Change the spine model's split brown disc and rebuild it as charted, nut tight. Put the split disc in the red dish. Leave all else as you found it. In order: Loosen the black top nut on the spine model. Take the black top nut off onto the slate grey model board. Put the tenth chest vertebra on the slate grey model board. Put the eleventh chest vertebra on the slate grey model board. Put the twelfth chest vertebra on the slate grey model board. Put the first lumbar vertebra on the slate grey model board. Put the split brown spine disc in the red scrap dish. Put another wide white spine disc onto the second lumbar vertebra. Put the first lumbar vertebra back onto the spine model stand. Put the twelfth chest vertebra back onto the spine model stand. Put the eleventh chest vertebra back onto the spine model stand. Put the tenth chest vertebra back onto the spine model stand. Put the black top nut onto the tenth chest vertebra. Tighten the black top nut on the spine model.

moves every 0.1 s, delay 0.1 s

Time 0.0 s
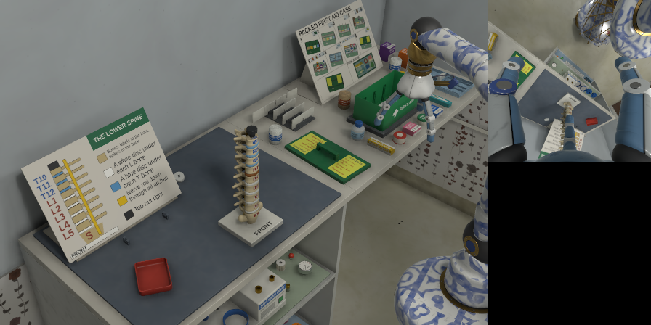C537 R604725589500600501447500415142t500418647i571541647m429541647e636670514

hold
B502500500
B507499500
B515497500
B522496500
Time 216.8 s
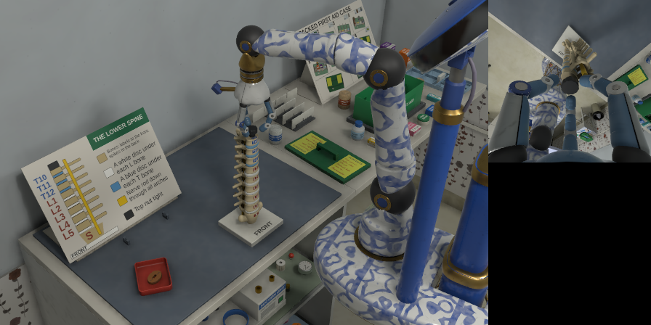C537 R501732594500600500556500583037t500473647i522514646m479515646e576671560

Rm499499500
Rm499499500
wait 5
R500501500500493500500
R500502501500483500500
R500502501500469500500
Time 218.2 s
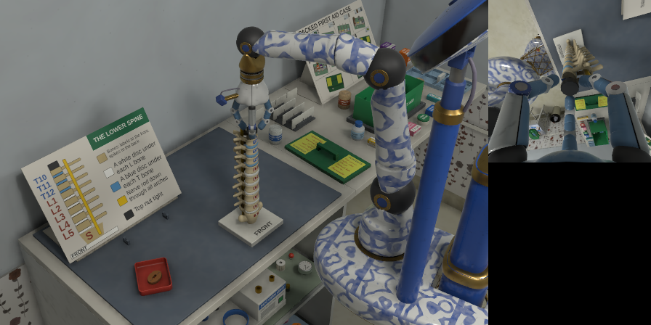C537 R501733594500600501500499600037t500473647i522513646m477514647e576671560

R499500500500451500500t500504500i498499501m502498500
R500500500500451500500t500506500i496497500m504497500
R501500500499454500500t500506500i495497500
R500500500499471500500t500506500i494497499m504497500
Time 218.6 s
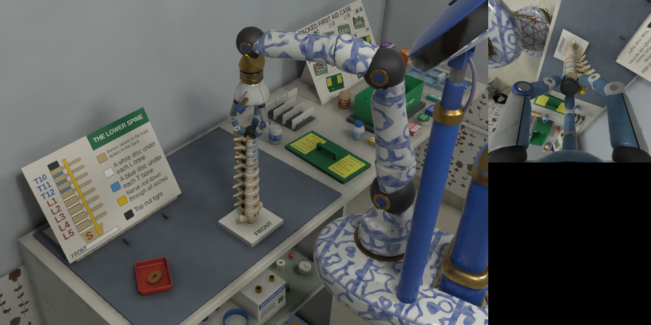C537 R501733594500600500428500569031t500477647i521512647m480512647e576671561

Rt500501500i495497500m504497500
Rt500502499i498499499m501500499
R500500501t500509496i491494495m511495495
R500500501500503500500t500517492i482489489m519490489
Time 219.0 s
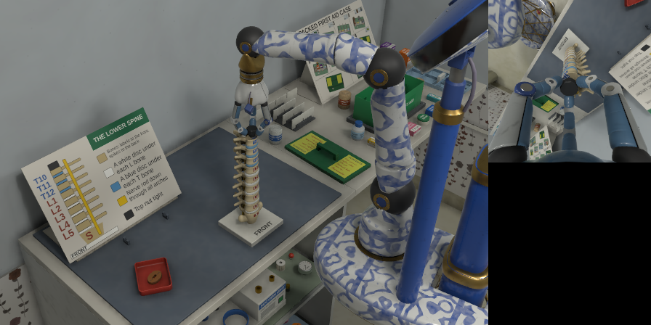C537 R501733594500600500417500556027t500478647i518511647m480510647e576671561

R500500500501515500500t500521489i476486485m525487485
R500499500501527500500t500515493i483490491m517491491
R500499500500525500500t500516493i482491490m516489491
R500499500500516500500t500517492i478491488m516485489
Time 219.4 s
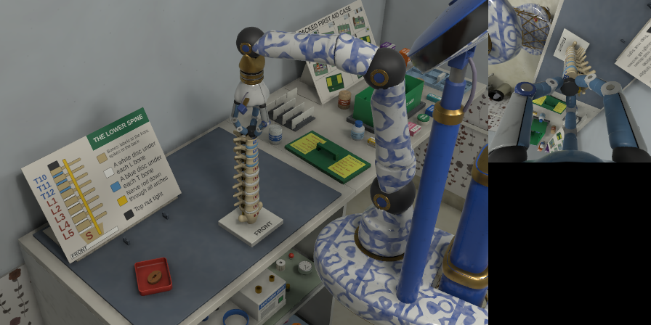C537 R501733594500600500434500575024t500480646i519507646m485513646e576671561

R500499500500511500500t500519491i475492487m518483488
R499499500500510500500t500520490i474492485m518481486
R499499500500510500500i473492485
R500499500500510500500
